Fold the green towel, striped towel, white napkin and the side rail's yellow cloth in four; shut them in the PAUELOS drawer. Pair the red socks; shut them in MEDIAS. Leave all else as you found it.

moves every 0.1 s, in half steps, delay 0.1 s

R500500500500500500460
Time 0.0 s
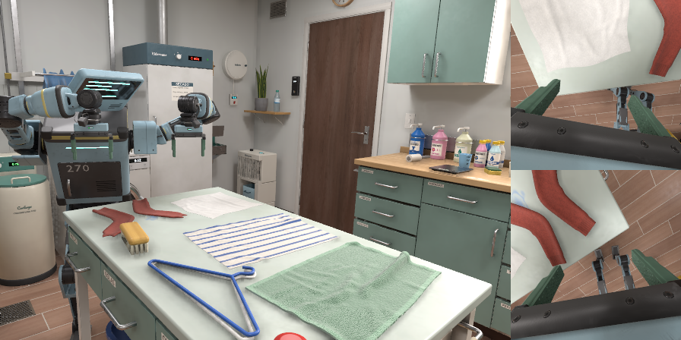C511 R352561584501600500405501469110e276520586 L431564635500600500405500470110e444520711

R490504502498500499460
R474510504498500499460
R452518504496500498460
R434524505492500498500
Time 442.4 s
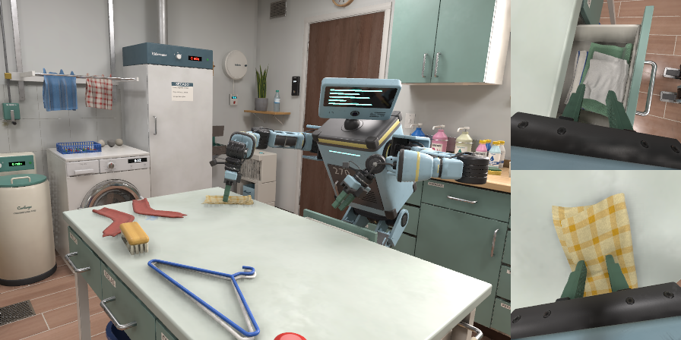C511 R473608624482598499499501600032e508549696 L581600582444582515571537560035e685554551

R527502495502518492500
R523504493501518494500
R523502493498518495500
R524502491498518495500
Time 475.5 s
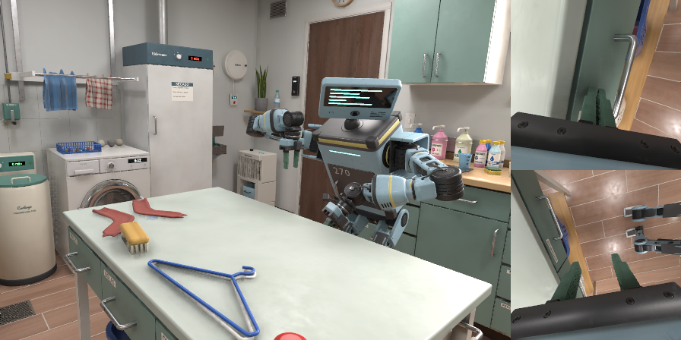C511 R542577651500600500577500564050e504537716 L561626569434572479557566548003e664567550

L495502497
L495502497500500500507
L503496503
L510484507
L524470520501502498500
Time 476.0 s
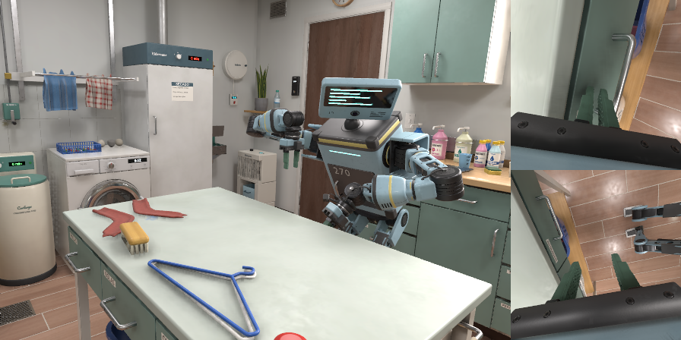C511 R542577651500600500577500564050e504537716 L562626570435573479558566548010e664567550

L533456528503502497520
L533448533507498490500
L529450533509496480500
L523448535510496474500
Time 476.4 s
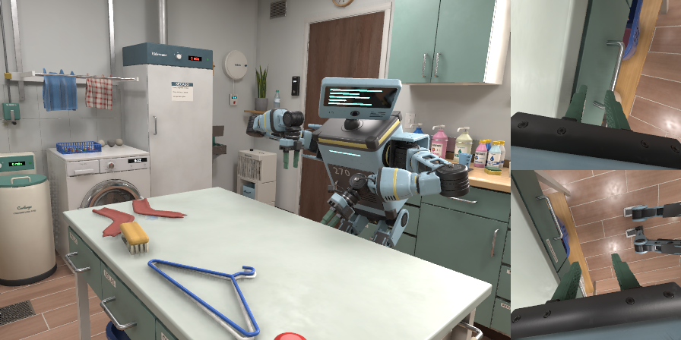C511 R542577651500600500577500564050e504537716 L568618575437575480560563550030e668562549

L523442535511496472500e472446498
L523438537511494472500e467446500
L520438538510494474506e463446503
L514438537510494474500
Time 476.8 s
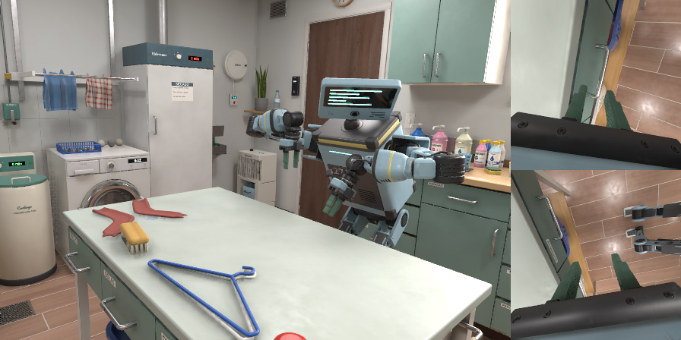C511 R542577651500600500577500564050e504537716 L573604584455588486569544557030e661549549

L511440534511496472500
L508440535512496470500
L508440535511498467500
L508440535511498467500
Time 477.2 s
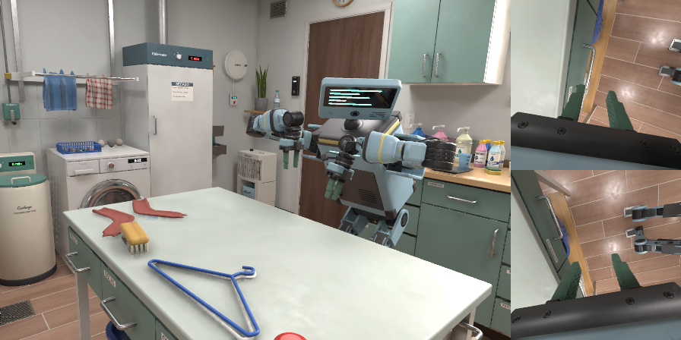C511 R542577651500600500577500564050e504537716 L576592590472596491574527561036e653542551

L506440536510498469500
L504452530507498475500
L501464522507498481500e467470518
L501480512503498488500e481478513
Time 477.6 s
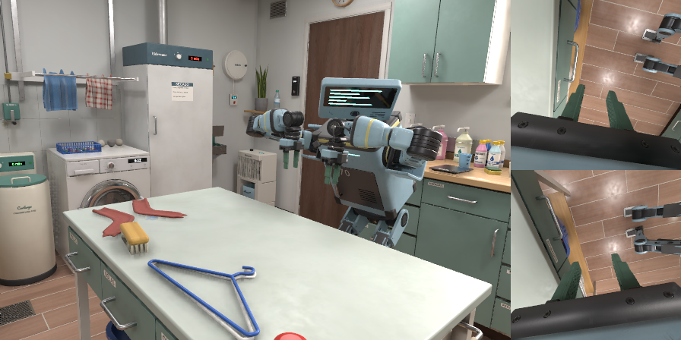C511 R542577651500600500577500564050e504537716 L577579598496600498577504563036e641532556

Le494494504
L500500500
hold
hold
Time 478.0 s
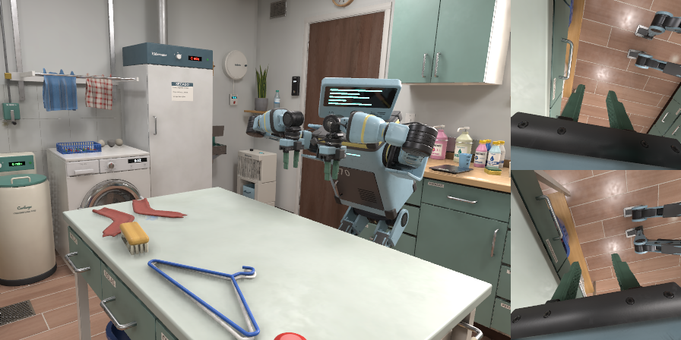C511 R542577651500600500577500564050e504537716 L577577599499600499577501564036e640531557

hold
B500499501
B500497502
B500495503
B499494504
B499493504
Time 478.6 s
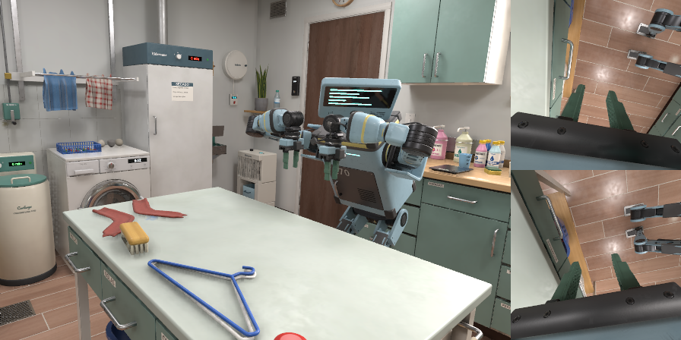C511 R542577652500600500577500564050e503537716 L577577600499600499577501564036e640531558

B499492505
B500490506
B500489507
B499488508
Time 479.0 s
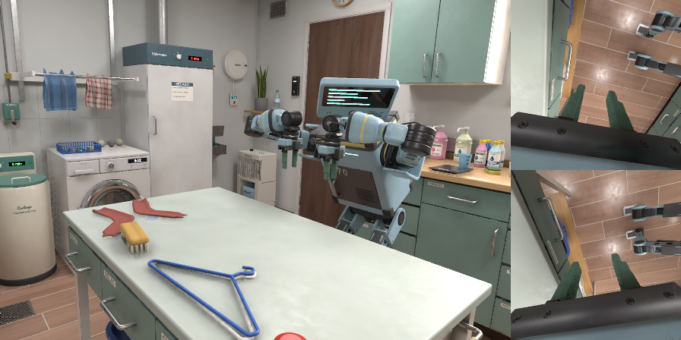C511 R540577653500600500575500566050e500537717 L576577602499600499576501566036e640531562

B499486509
B499485510
B499484510
B499482511
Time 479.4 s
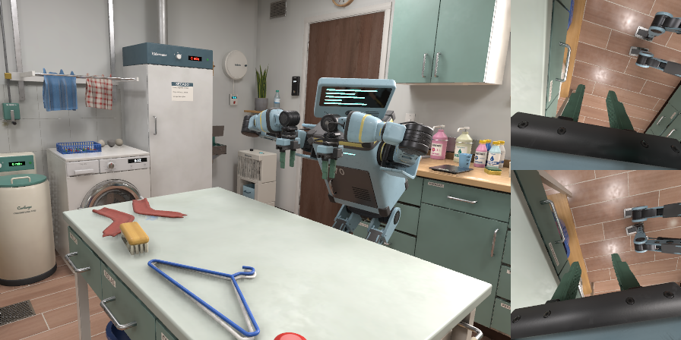C511 R538577655500600500574500568050e496537718 L575577605499600499574501568036e640531567

B499481512
B499480512
B499479513
B499478514
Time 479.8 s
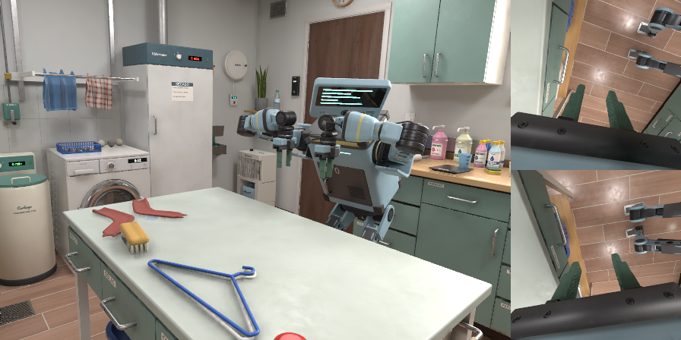C511 R535577658500600500571500570050e492537719 L573577609499600499572501570036e640531572

B499477515
B499475515
B499474516
B499473517
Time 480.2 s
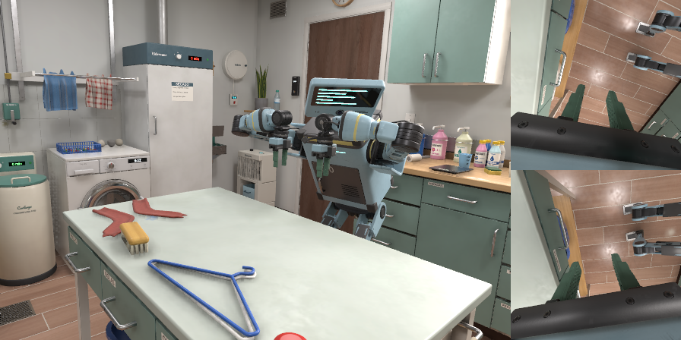C511 R529577662500600500568500573050e482537721 L571577615499600499568501573036e639531582

B499472518
B499471518
B499470519
B499469519
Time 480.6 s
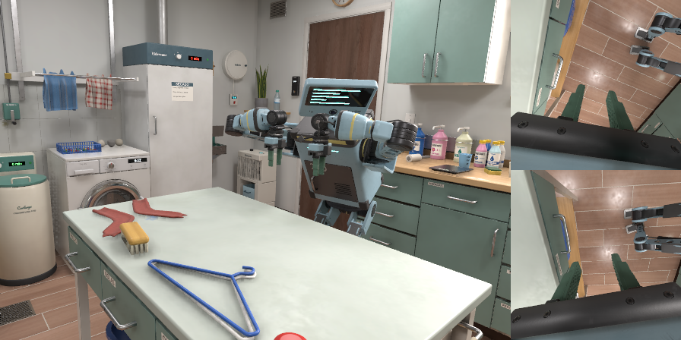C511 R524577666500600500564500577050e473537722 L567577621499600499564501577036e637531592

B498469520
B498468521
B499467521
B499466521
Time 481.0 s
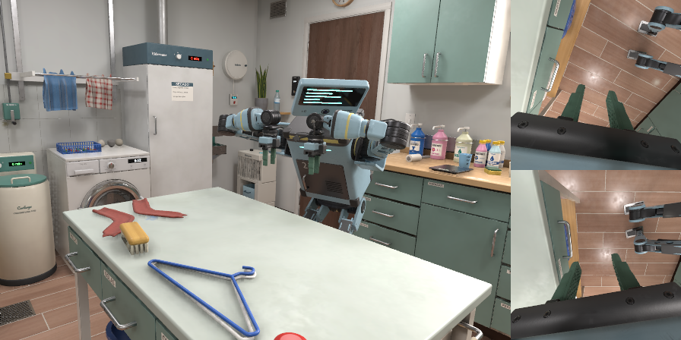C511 R517577670500600500559500581050e463537723 L564577628499600499559501581036e635531604

B499465522
B498464523
B498463523
B498463523
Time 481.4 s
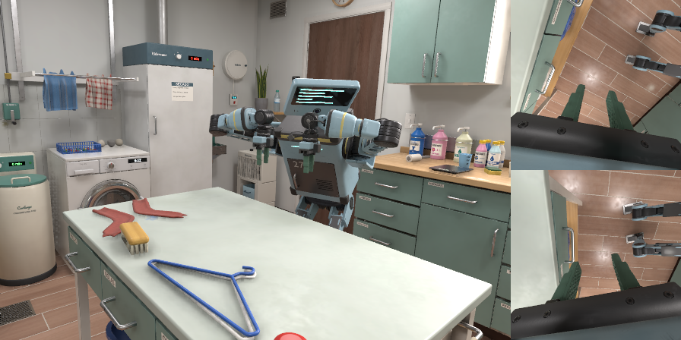C511 R509577674500600500553500585050e452537723 L558577635500600499553501585036e631531616

B499462524
B499462524
B499462524
B498461524
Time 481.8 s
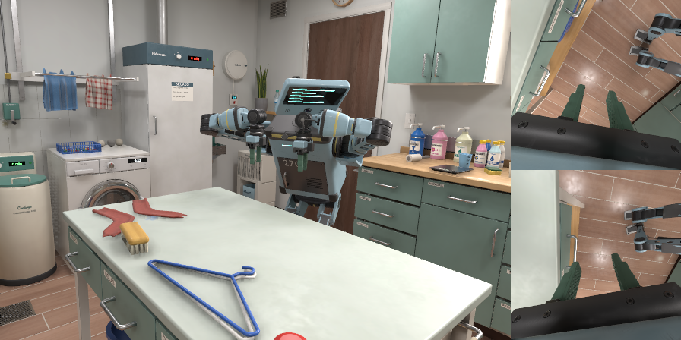C511 R501577677500600500547500588050e440537722 L552577642500600499547501588036e626531628

B498461525
B499460525
B499459526
B498459526
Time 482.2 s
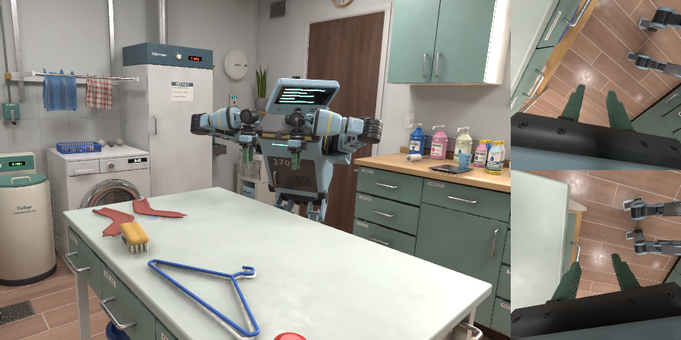C511 R492577680500600500540500592050e427537720 L546577649500600499540501591036e621531641

B498459526
B499459525
B499459526
B498458526
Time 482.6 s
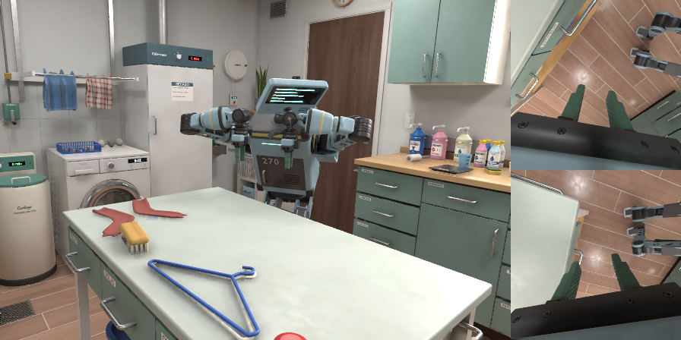C511 R483577683500600500534500594050e418537719 L540577655500600499534501594036e615531651

B498459526
B498459526
B499459526
B499458526
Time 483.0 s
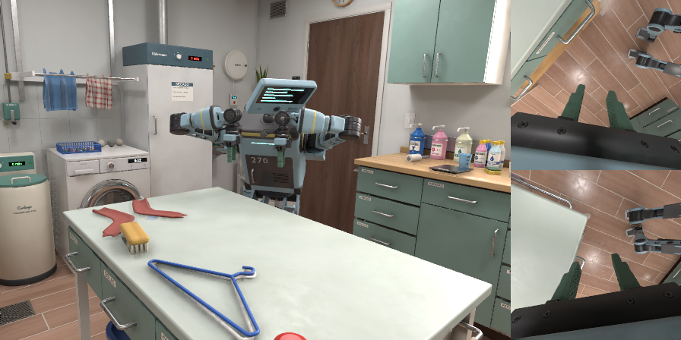C511 R472577685500600500525500597050e402537714 L531577662500600499526501597036e606531666

B499458526
B498459526
B498459526
B498459526
